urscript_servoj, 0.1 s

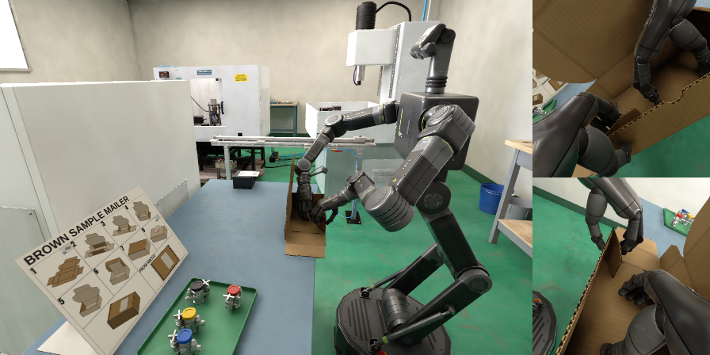R joints 74 21 -115 73 136 -36 -59, 406 -1 819, -26 8 -96, 12 99 5, 73, tips 15 3 124, 22 91 126, 4 91 125, -13 90 122, -27 93 108. L joints 44 39 -92 123 -1 -87 94, 353 111 846, 13 2 -99, -99 -7 -13, 19, tips 14 -33 121, 21 -64 123, 4 -71 123, -12 -72 121, -28 -74 109. Torso joints 378. Base. Camera 385 1133 1409, 18 -92 -34, -98 -19 -2
servoj([1.2950, 0.3639, -2.0062, 1.2763, 2.3656, -0.6256, -1.0252]) # right
rq_move(61) # right
set_thumb([0.015, 0.003, 0.124]) # right
set_index([0.022, 0.091, 0.126]) # right
set_middle([0.004, 0.091, 0.125]) # right
set_ring([-0.013, 0.090, 0.122]) # right
set_little([-0.027, 0.093, 0.108]) # right
servoj([0.7709, 0.6837, -1.5997, 2.1524, -0.0240, -1.5238, 1.6415]) # left
rq_move(204) # left
set_thumb([0.014, -0.033, 0.121]) # left
set_index([0.021, -0.064, 0.123]) # left
set_middle([0.004, -0.071, 0.123]) # left
set_ring([-0.012, -0.072, 0.121]) # left
set_little([-0.028, -0.074, 0.109]) # left
set_torso([0.378])
set_base([0.000, 0.000, 0.0000])

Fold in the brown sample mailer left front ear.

servoj([1.2755, 0.3501, -2.0101, 1.2449, 2.3681, -0.6404, -1.0326]) # right
rq_move(63) # right
set_thumb([0.013, 0.004, 0.124]) # right
set_index([0.021, 0.091, 0.126]) # right
set_middle([0.004, 0.092, 0.125]) # right
set_ring([-0.017, 0.097, 0.122]) # right
set_little([-0.027, 0.092, 0.109]) # right
servoj([0.7729, 0.6783, -1.6076, 2.1551, -0.0384, -1.4954, 1.6242]) # left
rq_move(231) # left
set_thumb([0.018, -0.041, 0.119]) # left
set_index([0.021, -0.061, 0.122]) # left
set_middle([0.004, -0.070, 0.123]) # left
set_ring([-0.012, -0.071, 0.121]) # left
set_little([-0.028, -0.073, 0.109]) # left
set_base([0.000, 0.000, -0.0002])
